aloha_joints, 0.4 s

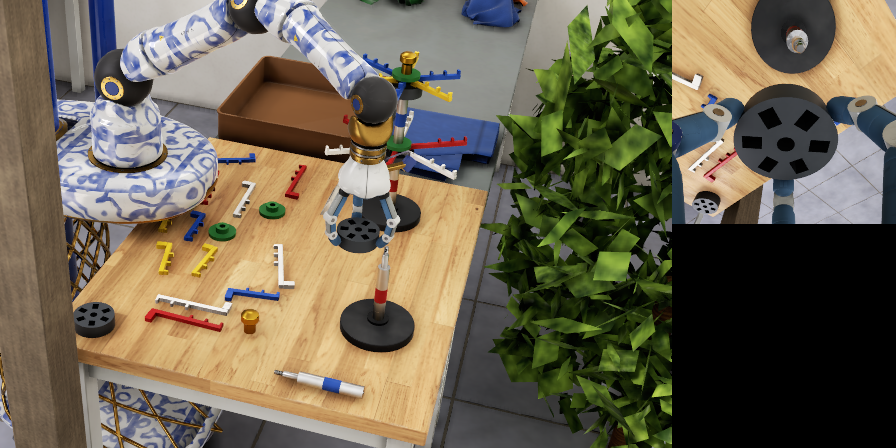R joints -1 49 -43 65 31 77 34, 593 -205 228, -2 0 -100, 30 -95 -1, 69, tips 0 -41 147, 37 22 147, -38 21 148. Torso joints 588. Base. Camera 855 -1547 1132, -18 82 -55, 96 26 7
[-0.015, 0.863, -0.744, 1.142, 0.550, 1.345, 0.595, 0.49, 0.000, -0.041, 0.147, 0.037, 0.022, 0.147, -0.038, 0.021, 0.148, 0.588, 0.000, 0.000, 0.000]

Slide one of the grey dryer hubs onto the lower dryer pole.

[0.011, 0.921, -0.721, 1.039, 0.558, 1.367, 0.604, 0.38, 0.000, -0.036, 0.146, 0.031, 0.018, 0.147, -0.030, 0.017, 0.147, 0.588, 0.000, 0.000, 0.000]
